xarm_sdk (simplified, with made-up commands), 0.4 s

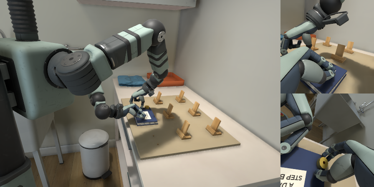R 477 -154 45, 1 -1 -100, -23 97 -1, 32, tips 13 17 104, 20 61 106, 5 62 105, -9 34 55. L 398 -243 57, 34 -82 -46, -94 -25 -23, 0, tips 11 -33 104, 18 -40 105, 3 -41 105, -10 -41 101. Base. Camera -233 -599 472, 79 48 -38, 53 -85 4
right.set_servo_cartesian([477.5, -154.1, 45.4, -179.5, 0.5, -166.8])
right.set_gripper_position(333)
right.move_thumb(13.0, 17.3, 104.4)
right.move_index(20.2, 61.4, 105.6)
right.move_middle(4.9, 61.6, 105.4)
right.move_ring(-8.8, 33.6, 55.1)
left.set_servo_cartesian([397.9, -243.2, 56.9, -153.0, -58.8, -98.4])
left.set_gripper_position(0)
left.move_thumb(10.9, -33.5, 103.7)
left.move_index(18.0, -39.8, 104.7)
left.move_middle(3.5, -41.1, 104.9)
left.move_ring(-9.5, -41.0, 101.2)
base.move(0.0, 0.0, 0.0)

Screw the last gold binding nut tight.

right.set_servo_cartesian([477.3, -153.6, 45.4, -179.6, -0.2, -126.7])
right.set_gripper_position(240)
right.move_thumb(13.0, 22.3, 104.4)
right.move_index(20.2, 55.4, 105.6)
right.move_middle(4.9, 56.5, 105.4)
right.move_ring(-8.8, 33.6, 55.2)
left.set_servo_cartesian([397.1, -243.4, 50.1, -153.5, -58.5, -98.2])
left.move_thumb(12.1, -36.7, 103.2)
left.move_index(18.3, -40.9, 104.7)
left.move_middle(3.6, -39.7, 104.6)
left.move_ring(-10.3, -42.8, 102.3)
